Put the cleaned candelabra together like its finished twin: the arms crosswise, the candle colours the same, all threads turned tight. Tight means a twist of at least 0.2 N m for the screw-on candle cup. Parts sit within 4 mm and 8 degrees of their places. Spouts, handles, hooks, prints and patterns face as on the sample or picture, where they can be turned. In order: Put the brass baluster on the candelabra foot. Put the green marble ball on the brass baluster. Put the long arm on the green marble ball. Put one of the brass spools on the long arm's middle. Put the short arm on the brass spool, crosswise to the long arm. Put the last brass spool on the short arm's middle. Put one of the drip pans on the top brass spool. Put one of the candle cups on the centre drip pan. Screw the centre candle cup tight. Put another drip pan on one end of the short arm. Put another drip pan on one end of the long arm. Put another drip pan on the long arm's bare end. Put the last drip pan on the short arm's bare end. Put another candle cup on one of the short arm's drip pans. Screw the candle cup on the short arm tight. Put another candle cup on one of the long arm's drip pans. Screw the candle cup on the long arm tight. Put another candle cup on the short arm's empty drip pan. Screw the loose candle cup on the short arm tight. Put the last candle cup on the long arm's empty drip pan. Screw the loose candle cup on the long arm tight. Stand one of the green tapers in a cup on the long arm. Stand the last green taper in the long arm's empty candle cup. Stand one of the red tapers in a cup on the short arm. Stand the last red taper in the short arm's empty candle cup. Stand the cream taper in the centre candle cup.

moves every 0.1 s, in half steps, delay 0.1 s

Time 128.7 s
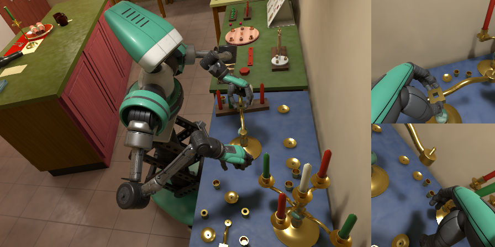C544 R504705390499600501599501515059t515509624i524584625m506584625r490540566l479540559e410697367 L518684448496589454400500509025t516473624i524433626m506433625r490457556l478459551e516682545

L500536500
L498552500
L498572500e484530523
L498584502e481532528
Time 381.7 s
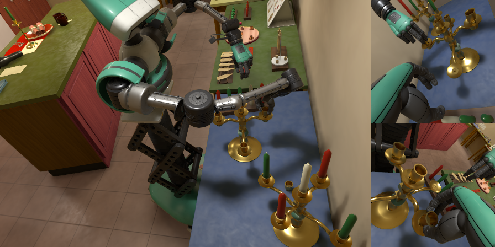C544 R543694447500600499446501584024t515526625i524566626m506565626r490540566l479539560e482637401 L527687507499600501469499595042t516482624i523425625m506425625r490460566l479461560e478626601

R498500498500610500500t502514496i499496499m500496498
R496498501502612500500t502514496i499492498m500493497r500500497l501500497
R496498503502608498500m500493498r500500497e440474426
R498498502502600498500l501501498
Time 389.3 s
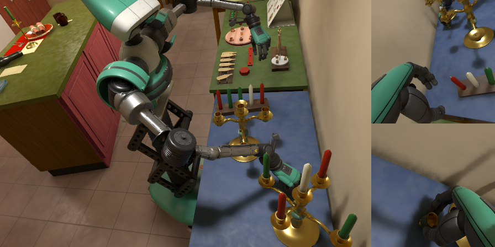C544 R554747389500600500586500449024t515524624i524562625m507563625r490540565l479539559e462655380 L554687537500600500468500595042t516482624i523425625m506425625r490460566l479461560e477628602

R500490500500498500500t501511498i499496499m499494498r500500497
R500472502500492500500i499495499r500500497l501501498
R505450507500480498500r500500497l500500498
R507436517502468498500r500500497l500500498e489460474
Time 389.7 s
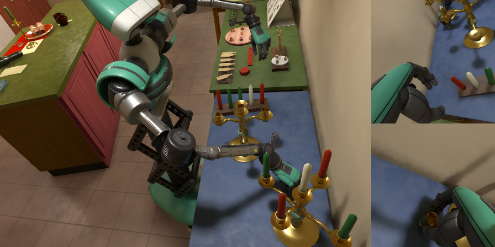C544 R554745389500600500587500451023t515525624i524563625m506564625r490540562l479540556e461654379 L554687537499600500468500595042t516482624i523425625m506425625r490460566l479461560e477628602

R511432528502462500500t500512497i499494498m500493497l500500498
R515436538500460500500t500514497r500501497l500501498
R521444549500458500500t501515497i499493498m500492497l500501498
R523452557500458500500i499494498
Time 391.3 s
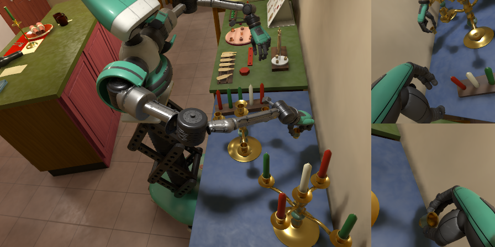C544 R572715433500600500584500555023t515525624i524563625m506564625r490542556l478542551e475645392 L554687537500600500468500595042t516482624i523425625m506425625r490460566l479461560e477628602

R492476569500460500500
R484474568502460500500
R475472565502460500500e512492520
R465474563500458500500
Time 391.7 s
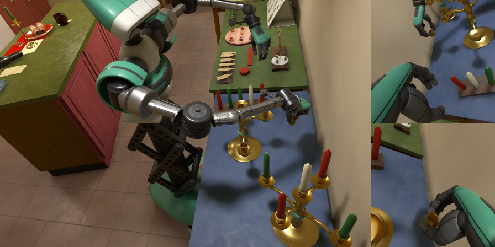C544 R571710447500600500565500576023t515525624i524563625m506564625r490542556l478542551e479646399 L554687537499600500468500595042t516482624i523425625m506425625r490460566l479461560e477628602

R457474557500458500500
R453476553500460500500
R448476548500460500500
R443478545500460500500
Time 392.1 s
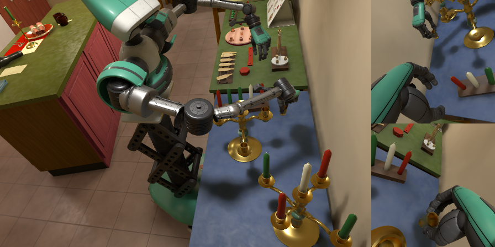C544 R563705459500600500541500591023t515525624i524563625m506564625r490542556l478542551e481645401 L554687537499600500468500595042t516482624i523425625m506425625r490460566l479461560e477628602

R438478540500460500500
R436480538500458500500e499492494
R435480536500458500500
R437480534500460500500
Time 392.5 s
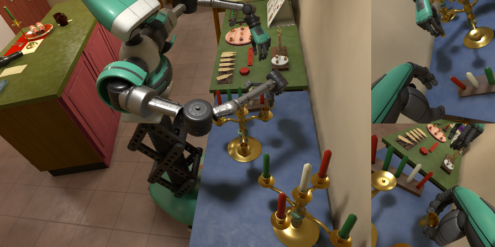C544 R551701468500600500513500599023t515525624i524563625m506564625r490542556l478542551e480644399 L554687537499600500468500595042t516482624i523425625m506425625r490460566l479461560e477628602

R435482534500460502500
R435484534500460502500
R433486537500458502500
R435486536500458500500e506494509
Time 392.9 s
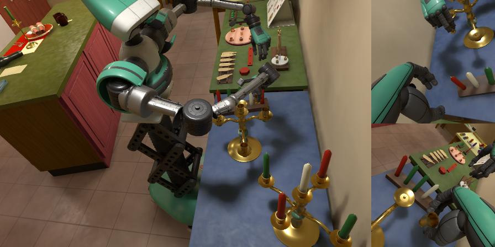C544 R538698475500600500485500599023t515525624i524563625m506564625r490542556l478542551e480644399 L554687537499600500468500595042t516482624i523425625m506425625r490460566l479461560e477628602

R435494534500460500500e506496511
R439506533500460500500e507502517
R454510525500470502500
R476506513500484502500
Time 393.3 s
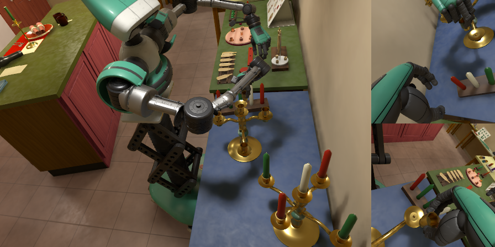C544 R526697482500600500458500591023t515525624i524563625m506564625r490542556l478542551e481644401 L554687537500600500468500595042t516482624i523425625m506425625r490460566l479461560e477628602

hold
hold
hold
R496516499502500498500
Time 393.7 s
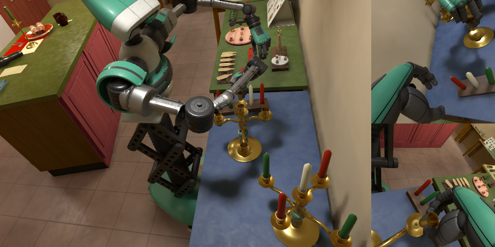C544 R523698483499600500451500587023t515525624i524563625m506564625r490542556l478542551e481644403 L554687537499600500468500595042t516482624i523425625m506425625r490460566l479461560e477628602

R494532499501502494500
R494536499
R498528498
R500522498
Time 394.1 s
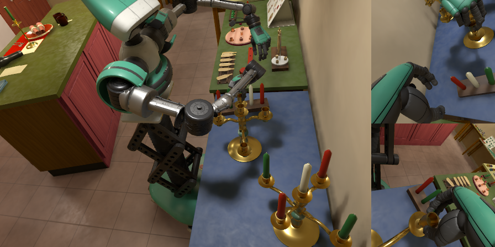C544 R522702483502600500452501588023t515525624i524563625m506564625r490542556l478542551e480647401 L554687537499600500468500595042t516482624i523425625m506425625r490460566l479461560e477628602

R500516500
Rm500491496r500501500
hold
R502502500
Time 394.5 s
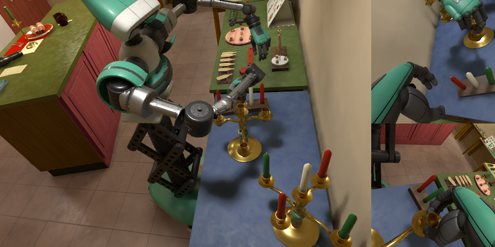C544 R522706483502600501452500588022t515526624i524563625m506563625r490542556l478542551e480648402 L554687537500600500468500595042t516482624i523425625m506425625r490460566l479461560e477628602

hold
hold
R502502500500514500500
R502502500502532500500
R502502498502560500500e477492451
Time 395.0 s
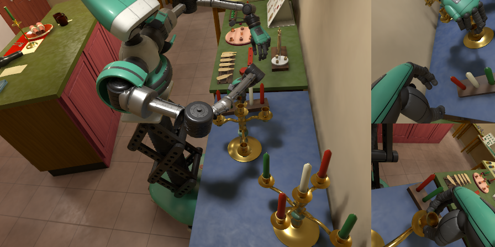C544 R522706483502600500457500590022t515525624i524563625m506563625r490543556l478542551e480648401 L554687537500600500468500595042t516482624i523425625m506425625r490460566l479461560e477628602

R502502500502584502500
R502502500502596502500t499514497
R502502500502594502500
R502502498502590500500
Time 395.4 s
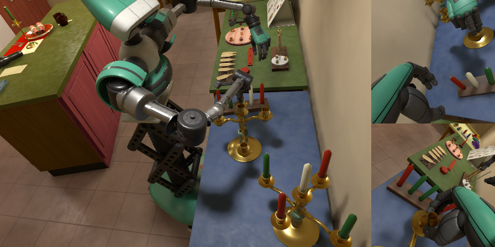C544 R522706483502600500511499599022t515526624i524563625m506563625r490543556l478542551e475646391 L554687537500600500468500595042t516482624i523425625m506425625r490460566l479461560e477627602

R502502498502588500500e486498478
R502504498502590500500
R502504498502596502500
R502502498502602502500
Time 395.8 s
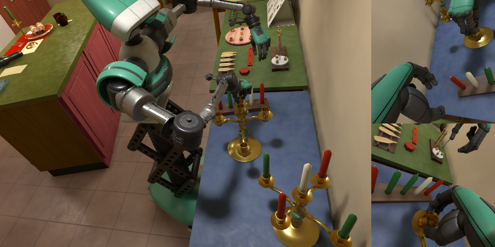C544 R522706484502600500566498575022t514526624i524563625m506564625r490543556l478542551e472645387 L554687537499600500468500595042t516482624i523425625m506425625r490460566l479461560e477628602

R504504497502606500500
R503504495502606500500
R501504496502606500500
R501504496500606500500e527536582
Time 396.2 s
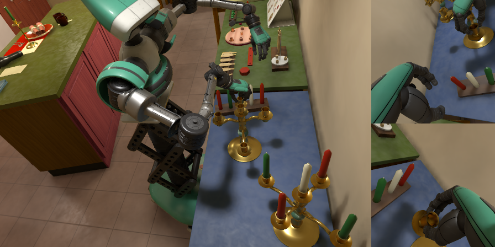C544 R522706484502600501599498514022t514526624i524563625m506563625r490543556l478542551e474653394 L554687537500600500468500595042t516482624i523425625m506425625r490460566l479461560e477628602

R501504496500604500500
R501504496500590500500
R499504496500554500500
R499504496498520500500
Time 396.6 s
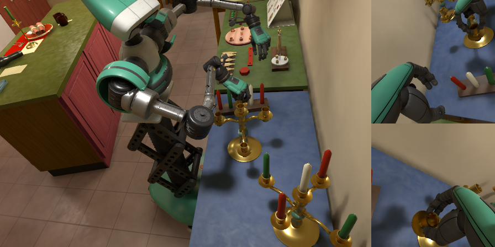C544 R522705483503600501587498451022t514525624i524562625m506563625r490543556l478542551e478661410 L554687537500600500468500595042t516482624i523425625m506425625r490460566l479461560e477628602

hold
Rt501515496i499495499
Rt501512497i500496499m500493497
R500502498498498500500t500505499i500498500m500497499
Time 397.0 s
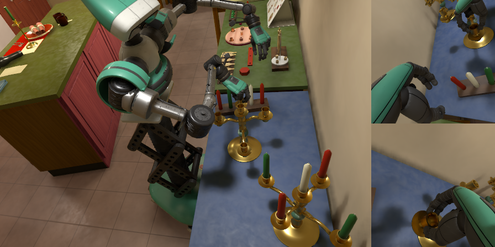C544 R522705483503600501586498448022t514525624i524562625m506563625r490543556l478542551e479662412 L554687537500600500468500595042t516482624i523425625m506425625r490460566l479461560e477628602

R500500498498494500500t500499500i500500499m500501500
R500498498498486500500i499501500
R500498498500476500500t499499500i500502500m500502500
R500498498500446500500t499498500i500503500m500502500e493476448
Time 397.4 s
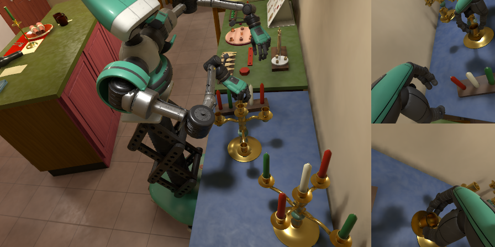C544 R522705483503600500589497454026t515523624i524564625m506564625r490543556l478542551e479661411 L554687537499600500468500595042t516482624i523425625m506425625r490460566l479461560e477628602

R498500498498414500500t499496500i500505500m500505500
R498498498498392500500t500496500i500507500m500506500r500499504l500500503e475456407
R498498500498384500500t500498500m500505500l500499504
R498496500500382498500t501501500m500503500r500497504l501498506e470452424
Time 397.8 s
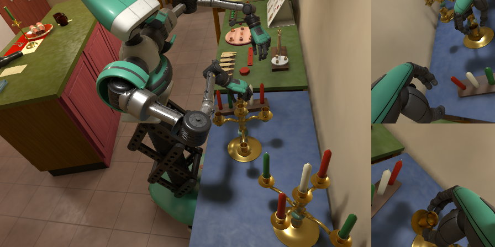C544 R522705483502600500599498511035t514519624i524570625m506570625r490542558l478542553e476655398 L554687537500600500468500595042t516482624i523425625m506425625r490460566l479461560e477628602

R496498503500382498500r500499505l500499503
R498496502500392500500t501502500i500501500r500499505e492444465 L500500502
R500496502500404500500r500501503l500500502
R502496502500412500500r500500502
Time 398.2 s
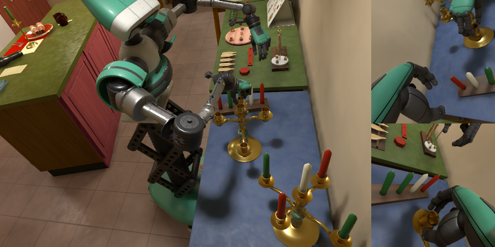C544 R522706483502600499564499577036t515521624i524572625m506572625r490540564l478540557e472646387 L554687537500600500468500595042t516482624i523425625m506425625r490460566l479461560e477628602

R502498502500414500500
R502498502500414500500r500500501
R500498500500410500500
R498498500500398500500l501499501
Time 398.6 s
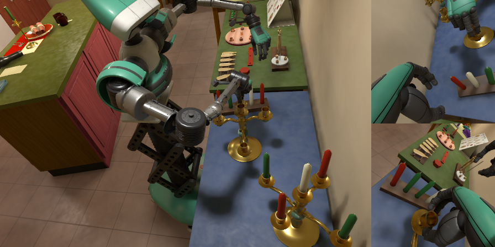C544 R522706483502600500510500599036t515521624i524572625m506572625r490540566l478540558e474643389 L554687537500600500468500595042t516482624i523425625m506425625r490460566l479461560e477627602

R498498502500388500500e541514578
R500500502500384498500
R500500502498384498500
R500500502498382498500e537486615
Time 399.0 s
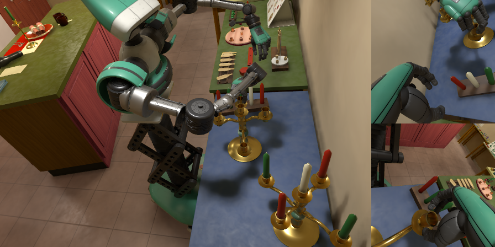C544 R522706483502600501439500579036t515521624i524572625m506572625r490540566l479539559e481646403 L554687537499600500468500595042t516482624i523425625m506425625r490460566l479461560e477628602

R498498500498402498500e530474600
R500498500498446498500
hold
R499502496498498500500
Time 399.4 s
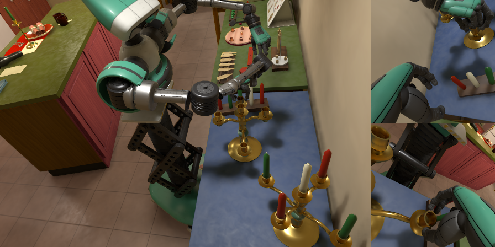C544 R522705484502600501407501537036t515521624i524572625m506572625r490540566l479539559e487643420 L554687537500600500468500595042t516482624i523425625m506425625r490460566l479461560e477628602

hold
hold
R500500500500504500500t500502500i500498500m500498500
R500500500500508500500t500508500i500493500m500493500
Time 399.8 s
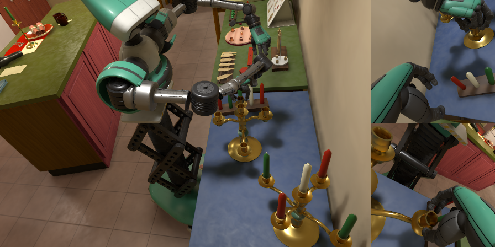C544 R522705483501600501407501536036t515521624i524572625m506572625r490540566l479539559e487643421 L554687537499600500468500595042t516482624i523425625m506425625r490460566l479461560e477628602

R500500498500516500500t500512500i500489500m500489500
R500502498500526500500t500503500i500497500m500498500
R500502498500556500500t501504498m500501499r500500499l500500499
R500500498500588500500t502510497i499499499m500499498r500500497l500500497e476504411
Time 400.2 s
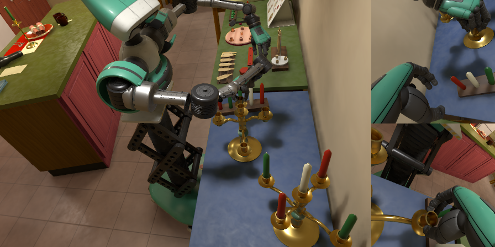C544 R522706483502600501413501549025t514526625i524566626m506566625r490540566l479539559e486644418 L554687537500600500468500595042t516482624i523425625m506425625r490460566l479461560e477628602

R500500498502606500500t502514496i499496498m500496498l501500497
R498498498504608501500t502512497i499495498r500500497e461494399
R498498498504608501500t502512497i499493498m500494498r500500497l501501498
R498498500504608501500l501501498
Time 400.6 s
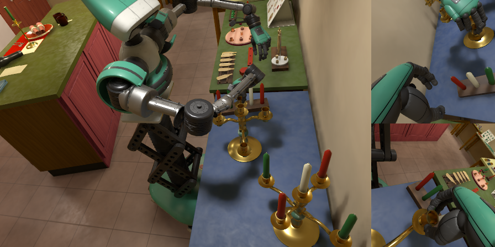C544 R522706483502600500466501594023t515528624i524567625m506567624r490540563l479539556e480645400 L554687537499600500468500595042t516482624i523425625m506425625r490460566l479461560e477628602

R498498500504598499500r500500497l500500498e471464442
R498498500504588499500r500500497l500500498
R498498500502582500500e487474476
R498498500502580502500r500501497l500501498
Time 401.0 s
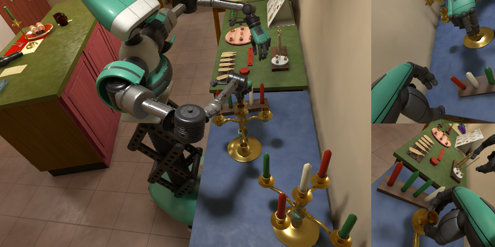C544 R522706482503600500530499595023t515528624i524567625m507566624r490540559l479540553e474638388 L554687537500600500468500595042t516482624i523425625m506425625r490460566l479461560e477628602

R498500500502578502500
R500500500502584502500
R500500500502596500500r500501499l500501499
R502500500502606500500
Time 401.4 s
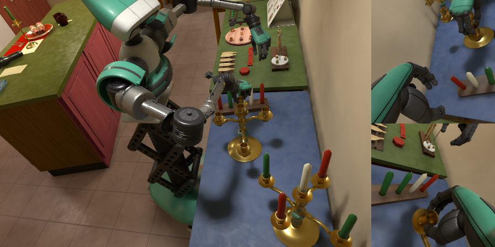C544 R522706483502600501576498565023t515528624i524567625m507566624r490541557l478541552e473639387 L554687537499600500468500595042t516482624i523425625m506425625r490460566l479461560e477628602

R502500500502610500500
R502500500502610500500t501512497r499501499e532540575
R504500499500610500500
R504500497500610502500
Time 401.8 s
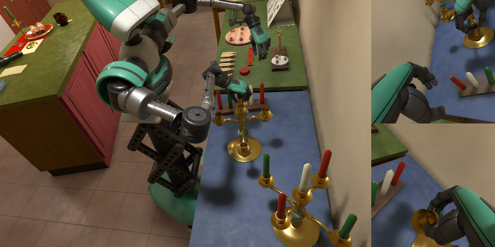C544 R522706483503600502600497496023t515528624i524566625m507566624r490542556l478541551e477649396 L554687537500600500468500595042t516482624i523425625m506425625r490460566l479461560e477628602

R504502497500612502500e522540600
R502500498498588502500
R502500498498548500500
R501500496498516500500
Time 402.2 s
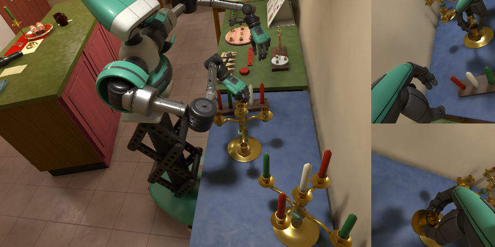C544 R522705483503600501577498436023t514527624i524565625m506565624r490542556l478542551e482656414 L554687537500600500468500595042t516482624i523425625m506425625r490460566l479461560e477628602

hold
hold
R501500496498496502500t502511497i499497499m500497499r500501500
R502498498498492502500t501504499i500499500m500499500r500501500
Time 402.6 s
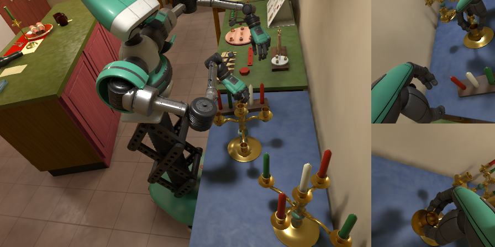C544 R522705483504600501575498434023t514527624i524565625m506565624r490542556l478542551e482657415 L554687537500600500468500595042t516482624i523425625m506425625r490460566l479461560e477628602

R502498498498484502500t500499500i500501500m500501500r500499500
R502498498498474500500t500499500i500501500m500501500r500499500
R502500498498444500500t500499500i500502500m500502500
R500500498498414500500t500499500i500503500m500503500e488464423
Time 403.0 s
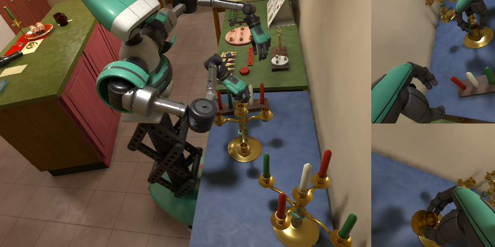C544 R522705483503600501584498446027t515524624i524566625m506566624r490542556l478542551e482655413 L554687537500600500468500595042t516482624i523425625m506425625r490460566l479461560e477628602

R500498498498394498500t499498500m500504500
R498498498496390499500t499498500
R498498500498390498500e467460421
R498498500498390500500i500501500r500499502l500499502
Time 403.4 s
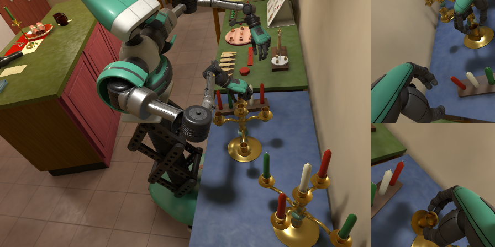C544 R522705483503600500599497513032t514522624i524569625m506570624r490542556l478542551e478649397 L554687537499600500468500595042t516482624i523425625m506425625r490460566l479461560e477628602

R498498500498390500500t500499500i500502501m500501501r500499506l500499503
R498500500498394500500t501499500m500502501l501497504e491444471
R500498502500404500500i500502501l501499505
R504496499500414500500i500501500r500500502
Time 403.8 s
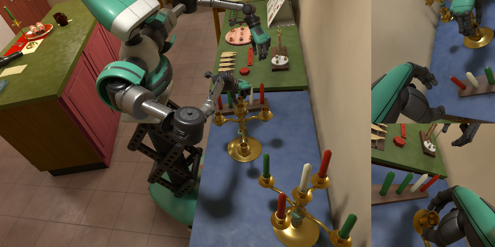C544 R521706483502600499564499577035t515521624i524571626m507571625r490541562l478539555e473639387 L554687537500600500468500595042t516482624i523425625m506425625r490460566l479461560e477628602

R502498500500420500500r500500502l500501503
R502498500500420500500r500500502l500500502
R500498502500416500500r500500502
R500498500500410500500r500500502
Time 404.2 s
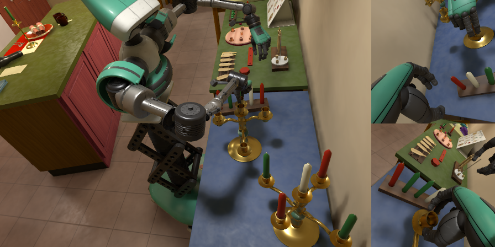C544 R522705483502600500514500599036t515521624i524572626m506572625r490541564l478539559e475637389 L554687537500600500468500595042t516482624i523425625m506425625r490460566l479461560e477628602

R500500500500400500500l501500501
R500500502500394500500
R500500502498390498500
R500500502498412498500e532496584
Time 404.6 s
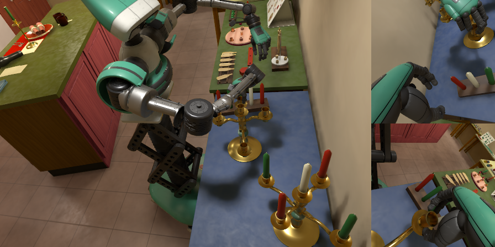C544 R522705483502600501448500586036t515521624i524572625m506572625r490541566l479539560e480644400 L554687537500600500468500595042t516482624i523425625m506425625r490460566l479461560e477628602

R500498500498452498500
R500498498
hold
R500500498500500500500
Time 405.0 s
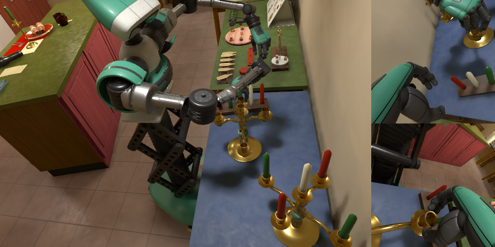C544 R522705483502600501425501566036t515521624i524572625m506572625r490541566l479539560e485644411 L554687537500600500468500595042t516482624i523425625m506425625r490460566l479461560e477628602

R500500500
hold
hold
hold
